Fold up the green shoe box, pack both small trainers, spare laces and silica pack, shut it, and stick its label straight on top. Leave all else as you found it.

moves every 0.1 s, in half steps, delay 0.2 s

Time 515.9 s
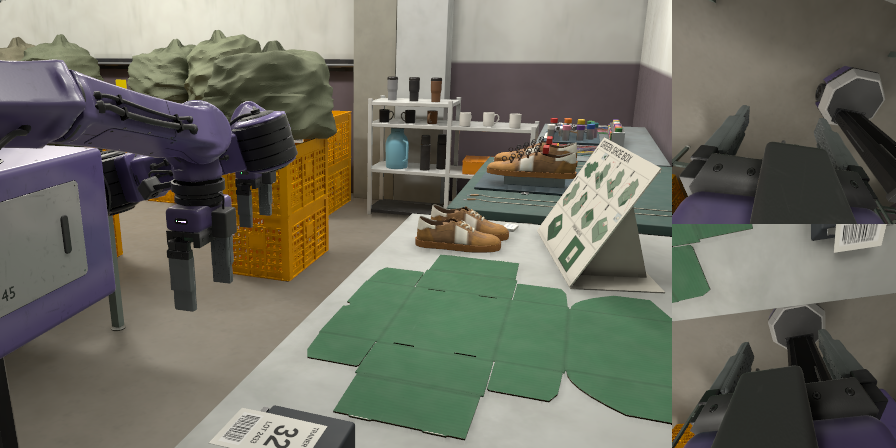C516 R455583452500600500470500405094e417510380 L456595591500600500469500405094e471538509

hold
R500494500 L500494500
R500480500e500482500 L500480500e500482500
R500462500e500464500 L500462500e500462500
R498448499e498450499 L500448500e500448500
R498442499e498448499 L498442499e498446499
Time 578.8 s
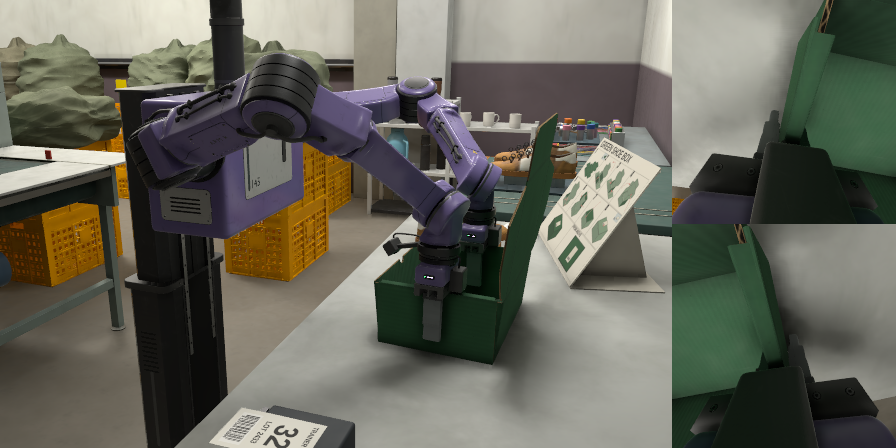C516 R542618490498600495457494410016e484516458 L573618552504600505457506410017e550531624

R500526500
hold
hold
hold
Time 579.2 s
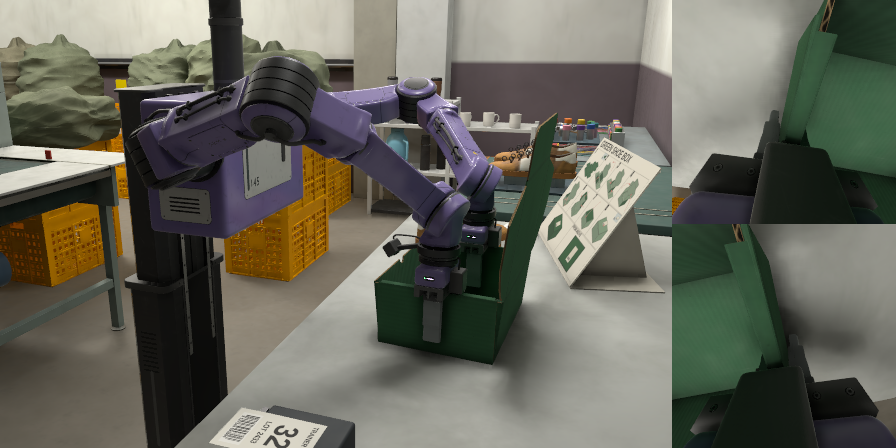C516 R542619490498600495457495410016e484517458 L573619552503600505457506410016e550532623

hold
hold
hold
R495518487478500511540 L507522512520500490540e503500469
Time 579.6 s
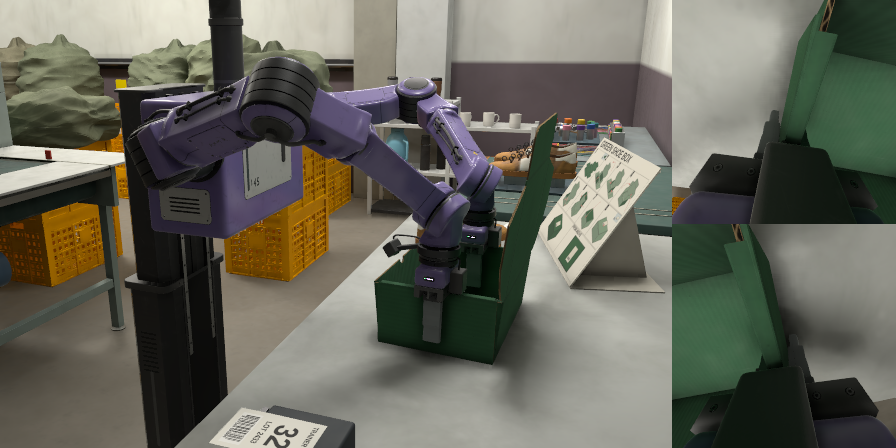C516 R542619490498600495457495410016e484517457 L572619552503600505457506410016e550532623

R490514476464500519500 L513518523536500481500e500488452
R490518476468500517500 L513522521532500483500
R495526487482500509500 L506530510518500491500
L503532503
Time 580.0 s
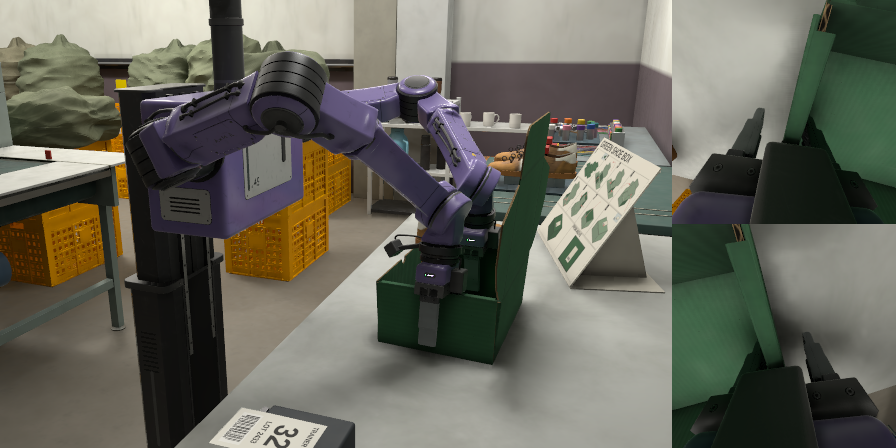C516 R541618488492598483457481412056e486516462 L574618555509598517457519412056e550531620

hold
R499528498
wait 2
R501494497 L501498502
R501460497e486472501 L501464502
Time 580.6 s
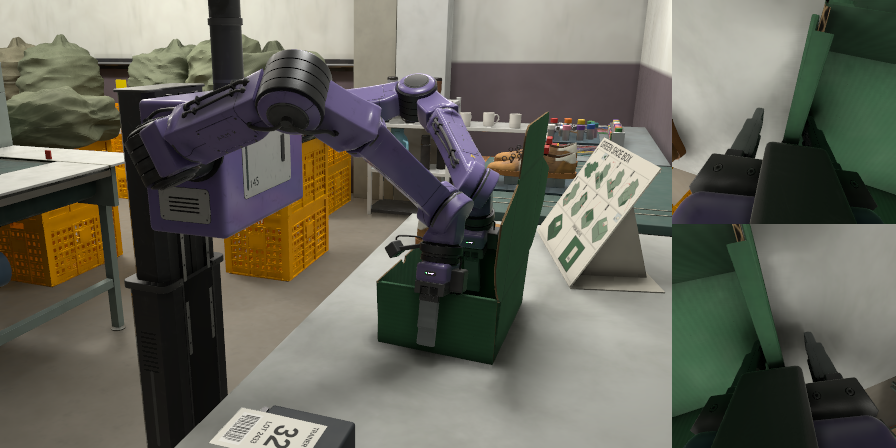C516 R540618487490597480458478412056e488515465 L574618555510597520458522412056e550530617

R501428497e476458499 L503432501
R498406501e471452497 L498408501
R494402502e470452499 L494402500
R497406499500500500497e470454499 L500408504502500499503
